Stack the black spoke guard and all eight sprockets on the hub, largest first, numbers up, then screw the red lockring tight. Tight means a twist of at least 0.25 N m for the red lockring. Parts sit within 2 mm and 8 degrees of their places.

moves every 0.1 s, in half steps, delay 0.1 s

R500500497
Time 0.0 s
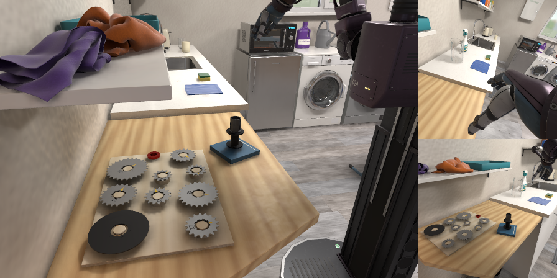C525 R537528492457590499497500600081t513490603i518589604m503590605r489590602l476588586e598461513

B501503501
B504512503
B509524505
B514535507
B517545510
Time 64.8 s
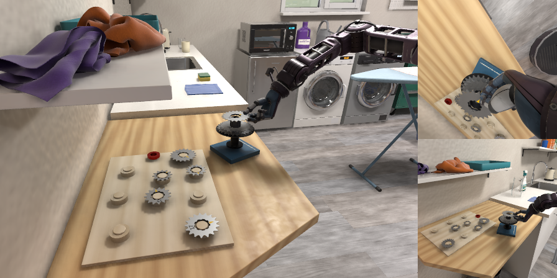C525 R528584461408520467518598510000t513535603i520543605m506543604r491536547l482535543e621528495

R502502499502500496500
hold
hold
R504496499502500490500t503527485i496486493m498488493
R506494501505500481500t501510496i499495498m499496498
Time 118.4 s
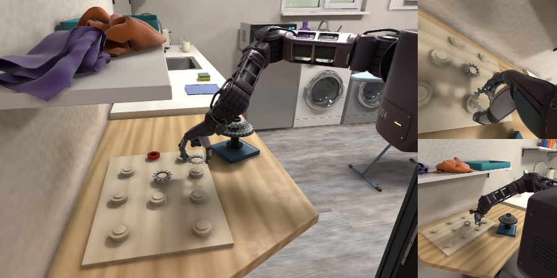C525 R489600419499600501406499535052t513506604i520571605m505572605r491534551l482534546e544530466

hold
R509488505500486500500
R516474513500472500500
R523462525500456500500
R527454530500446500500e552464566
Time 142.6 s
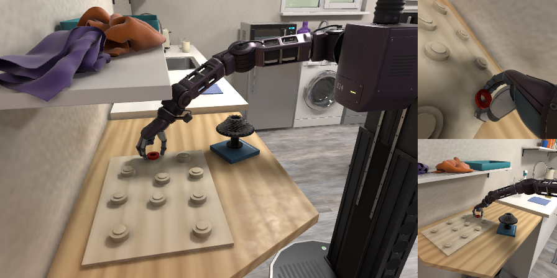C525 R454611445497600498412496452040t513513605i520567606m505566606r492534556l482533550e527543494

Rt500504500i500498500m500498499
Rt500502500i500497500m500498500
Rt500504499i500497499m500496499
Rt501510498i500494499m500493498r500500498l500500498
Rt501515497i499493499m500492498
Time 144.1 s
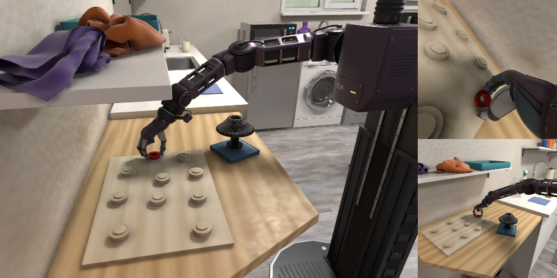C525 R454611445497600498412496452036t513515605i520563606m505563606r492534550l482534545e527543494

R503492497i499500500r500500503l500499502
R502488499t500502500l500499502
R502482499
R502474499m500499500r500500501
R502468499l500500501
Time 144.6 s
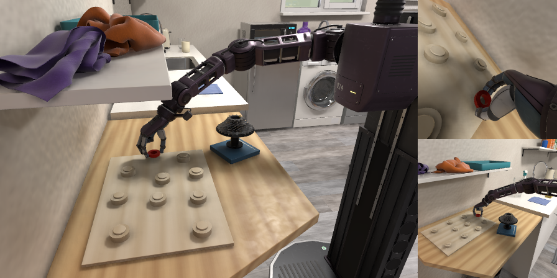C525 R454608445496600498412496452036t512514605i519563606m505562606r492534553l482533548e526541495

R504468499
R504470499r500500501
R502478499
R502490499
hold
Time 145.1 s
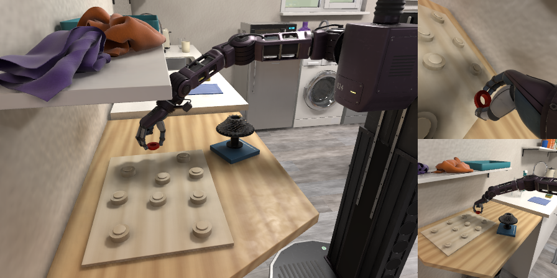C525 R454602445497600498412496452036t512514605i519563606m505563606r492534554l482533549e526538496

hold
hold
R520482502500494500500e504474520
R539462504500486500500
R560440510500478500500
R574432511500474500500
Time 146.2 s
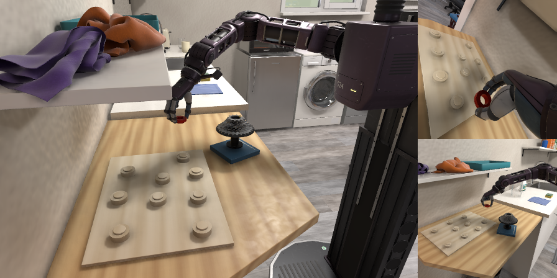C525 R481579450496600497433495426036t512514605i519563606m505563606r492534554l482533549e535519522

R611482518502468496500e539490564
R613496518502470496500e538500559
R614502515502470499500e539504556
R611508515502472499500e538508552
R602512514502472499500e534512545
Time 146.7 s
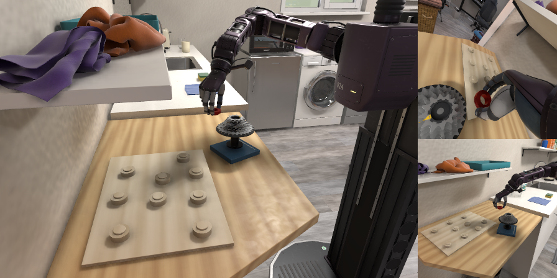C525 R508577455497600497454496412036t512514605i519563606m505563606r492534554l482533549e545519536

R580514512500478497500e527510532
R553512508500484497500
R527508501
R512504498
hold
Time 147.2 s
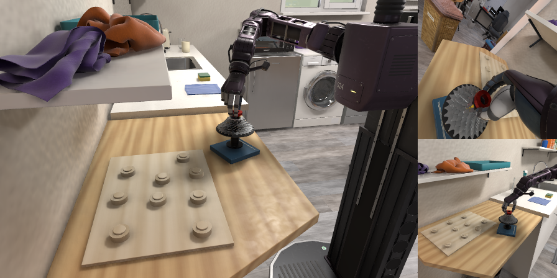C525 R520579457498600497464497407036t512514605i519563606m505563606r492534554l482533549e548520541

hold
hold
R500506500
R500512503503500500500
R500512503
R500508500
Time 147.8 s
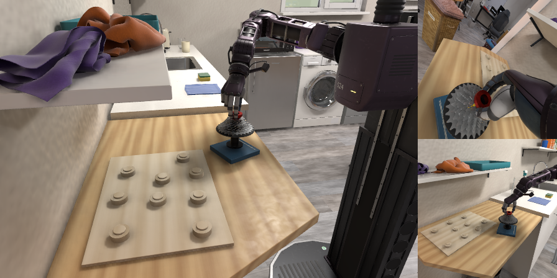C525 R519581457499600499464498407036t512514605i519563606m505563606r492534554l482533549e548521541

Rm500498499
hold
Ri501499500
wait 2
R502500499500518500500
R502500499500540500500
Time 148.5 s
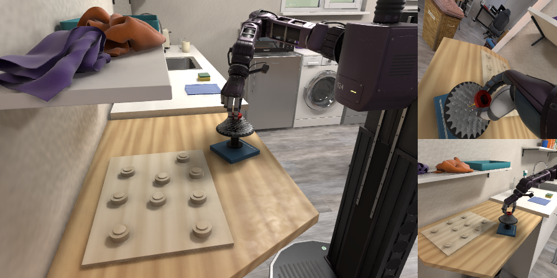C525 R519582457499600499461498408036t512514605i520563606m505563605r492534554l482533549e548521541

R502500499500562500500
R502500499500576500500
R502498499500586500500
R500498497498590501500
R502498496500590500500e454480434
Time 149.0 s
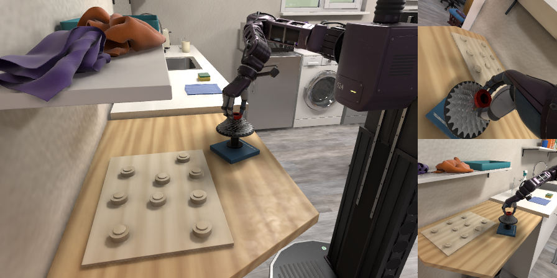C525 R519582458498600500414498450036t512514605i521563606m505563605r492534554l482533549e544523536

R502500496500588500500e452446410
R502500496503586500500m500499500e458412392
R503500497503588500500e471392371
R502498499503590500500e486394364
R501498502503590500500e502406367
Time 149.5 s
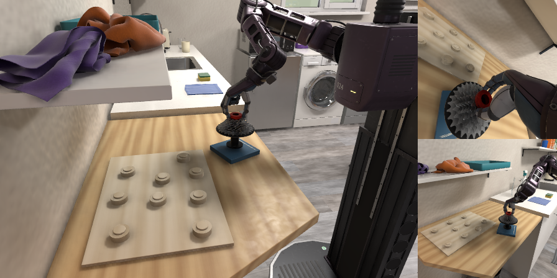C525 R519582457498600501403498522036t512514605i521563606m505563606r492534554l482533549e535504510

R501498502502590499500e514422375
R501498502502588499500e520438385
R502498499502588499500t502502500e518462405
R502498499500586500500e513480425
R502498499500574500500e510492446
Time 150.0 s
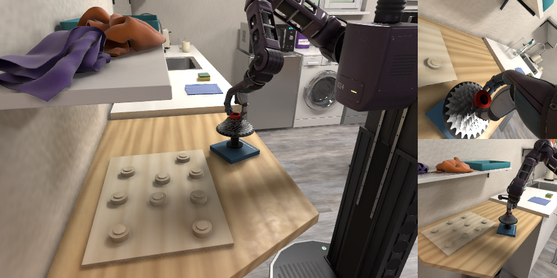C525 R519582458499600502444498583036t511514605i520563606m505562605r492534554l482533549e538491484

R502498499502556499500e510492456
R502500499502534499500
hold
R502500499
hold
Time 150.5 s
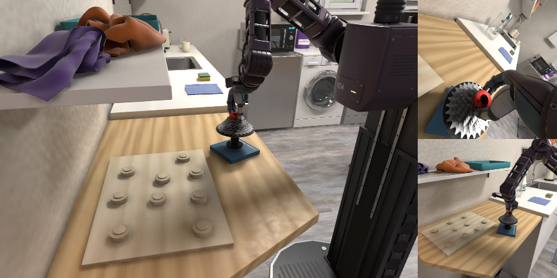C525 R519582458500600502468498595036t512514605i520563606m505562606r492534554l482533549e540490478

hold
Rt500501500
R502500499500496500500t499500500
R502500499500474500500t500498500i500502500m500502500
R502500499500448500500t500495500i500505500m500505500
R503498500500418500500t501494500i500507500m500507500e506484536
R503498500500396500500t501497500i500505500m500505500r500500501l500500501e499496568
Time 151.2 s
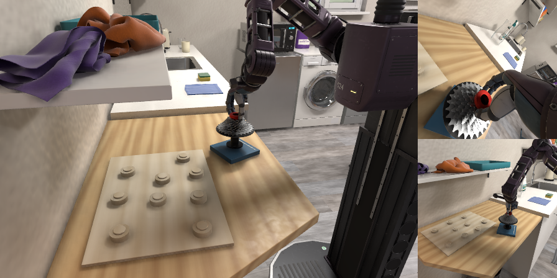C525 R519582458500600502447498585043t512511605i520566606m505565606r492534554l482533549e541488482

R503498500500384500500t501500500i500502500e495508598
R502500499497382500500
R503500497497382500500e501540639
R505500496500382500500l501500500e505574670
R503500500500384500500e520598678
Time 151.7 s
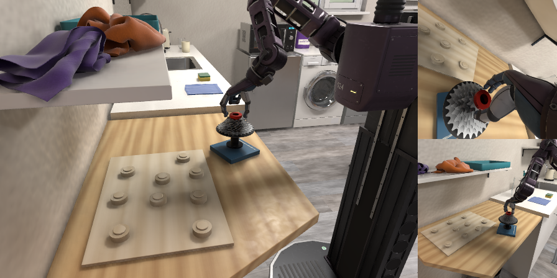C525 R520582457499600501400499502047t513509605i520569606m505569606r492534555l482533550e540495512

R500500503498384501500e539596657
R500500503498388501500e544568614
R502500499500394500500
R500500497499412498500i499499500
R496498495497434500500e510456484
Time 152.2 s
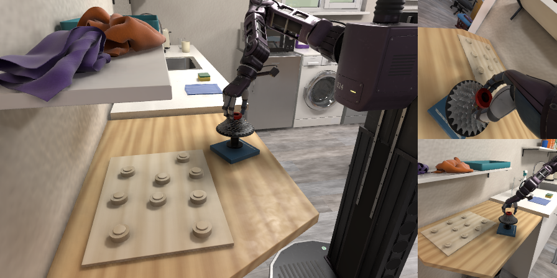C525 R520582458499600500441500419047t513509605i520569606m505569605r492534555l482533550e548505534

R496498498497450500500e502482490
R496498498498452501500
R499500498498450501500e494568534
R502500499500434500500e487600534
R501500502500416500500
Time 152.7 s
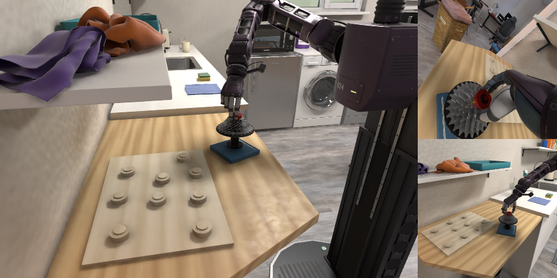C525 R519582458499600498483498401047t513509605i520568606m505569606r492534555l482533550e547513536

R502500499500398500500
R502500496500388500500
R502498496500382500500e447524429
R502500496500380500500e448510418
R502500496500392500500e457488416
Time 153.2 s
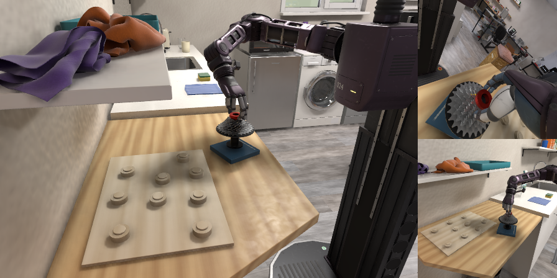C525 R519582458501600498567498426047t513509605i520568606m505569606r492534555l482533550e536524525

R503500497500412500500e470454416
R502498499501442502500e484438430
R500498500503472503500
hold
hold
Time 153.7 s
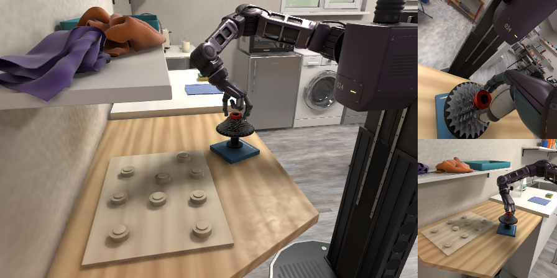C525 R519582457502600498596498472047t513509605i520568606m505569606r492534555l482533550e532516512

R502500499500500500500
hold
Rt500505500i500494500m500494500
R503498497502500499500t500501500i500499500m500499500
R503496495t500506499i500497499m500496499r500500499l500500499e500490490
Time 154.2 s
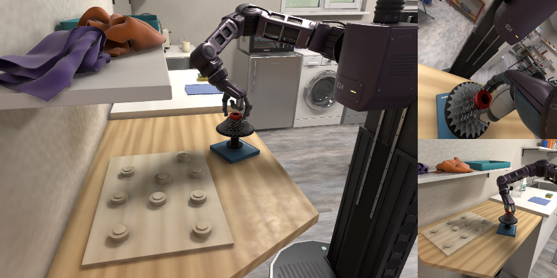C525 R519582458502600498596498472042t513511605i520565606m505566606r492534555l482533550e532516511

R503498495502500499500i500494500m500494500r499500500l500500501
Ri500495500m500495500l500500501
Rt500499500i500495500m500495500r500500501
R502498499500504500500t500504500i500499500m500500499
R502498499500518500500t500509499i500497499m500498499r500500498l500500498
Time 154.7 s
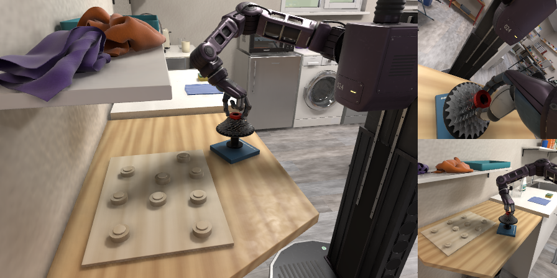C525 R520581457503600499596497472036t513513604i520562606m505561605r491534556l482533550e531515510

R502500499500538500500t501512498i500496499m500497499
R503500500501558502500l501500498
R504498499501574502500t502511498i499494499m500495499r500500498l501501498e526522572
R504498499500582500500r500500498e532534583
R504498499499586498500r500500498l500500498
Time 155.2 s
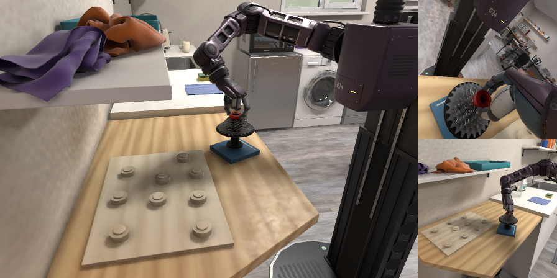C525 R519582457502600499580498440034t512516604i520562605m505562605r491534553l482533548e535516519

R504498499500586500500t503511498r500500498l500500498e539510566
R503498497500586500500
R504498499498584501500r500500498l500500498
R504498499498582501500e536486540
R503498497500578500500t504511499r500501498l500501498e528482528
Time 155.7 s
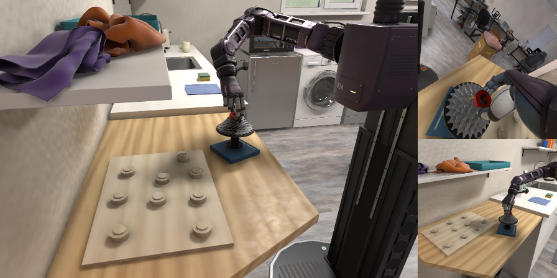C525 R519582457500600498512498401033t512516604i520562605m505561605r492534550l482533545e545517536

R503500497500572500500
R504500499500570500500e514466501
R506500498500568500500r500501499l500501499
R506500498500568500500
R505500496501574502500
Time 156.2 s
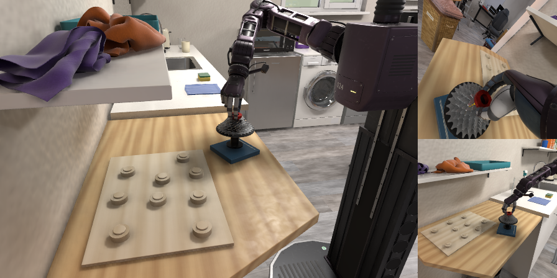C525 R519582457500600498452498412033t512516605i520562605m505562605r492535548l482535543e548512538

R503498497501580502500
R503498497500584503500
R503498495500586503500e459508451
R503500495500586500500e454486432
R503500495500584500500e456456409
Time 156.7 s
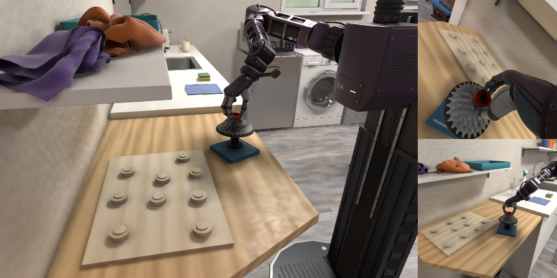C525 R519581458498600498407497463033t512516605i520562605m505562605r492536548l482535543e540515529

R503498495503584500500t505511498i499493499r500501499e465430389
R503498495503584500500e477418374
R503498495503586500500e491416370
R502498496501584502500e505422371
R502498496503584500500e518430374
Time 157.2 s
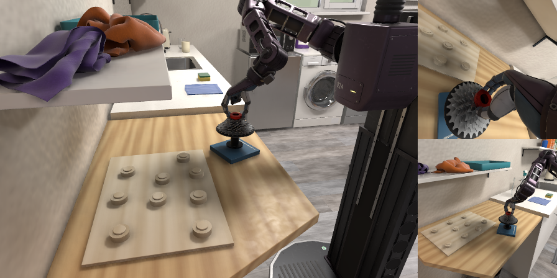C525 R520582457498600500406498534033t513516604i520563606m505562605r492536547l482535542e536497501

R502498496503586500500e519452391
R500498497503586500500e514476413
R500498497501584502500e509490433
R499498496501570502500e508494447
R499498496500554500500e510492456
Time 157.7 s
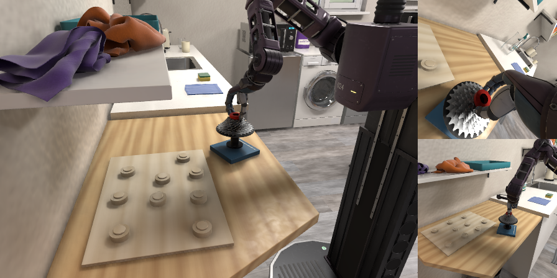C525 R520582458499600502451498587033t514516605i520563606m505562605r492536547l482535542e539490480

R499498496500530500500
hold
R500498497t502510498
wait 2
Rt501505499i499496499m500497499
R500498497500496500500t501500500i501500500m500499500
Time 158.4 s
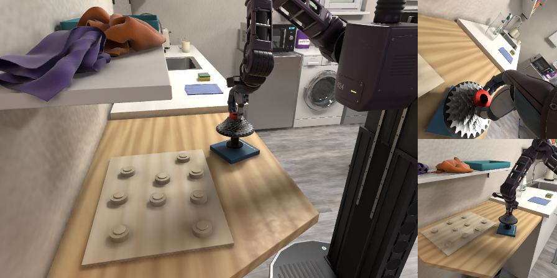C525 R520582457499600502468498595034t514516604i520563606m505562605r492536547l482535542e540489477

R500498497500478500500t500498500i500502500m500502500
R500498497501452502500t500496500i500504500m500505500
R502500499500422500500t500494500i500506500m500507500r500500501l500500501e505488532
R504500499502400499500t499496500m500506500r500497503l501497503e493502570
R503500500500390500500i500502500m500503500r500499504l500499504e491512596
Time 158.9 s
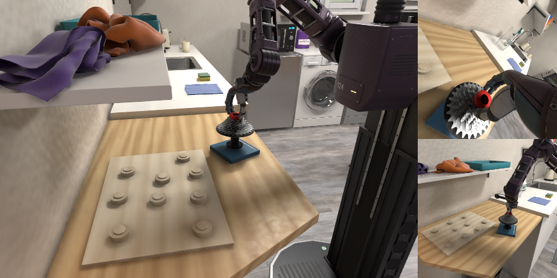C525 R519582457498600502434498575045t514511605i520568606m505568605r492536547l481535543e541488484

R502500499498388501500m501500500r500498504l501498503
R502500499498388501500r500499505l500500504e497534632
R505498496500388500500m500499500e498568665
R503500500500388500500r500500503e512596682
R500500503500388500500l500500501e532598662
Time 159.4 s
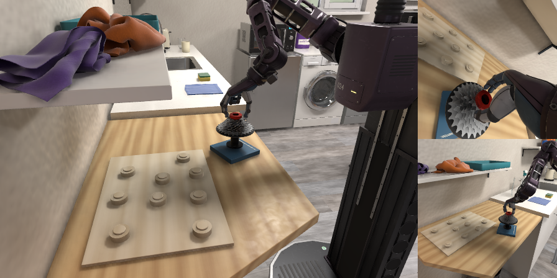C525 R520581457498600500401498488047t513510604i520569606m505569605r492533554l482533549e541499518

R500500503498392501500e544588632
R500500500497396500500e541548585
R500500497497412500500l501500501
R499498496497430500500
R497498497500442500500e505472491
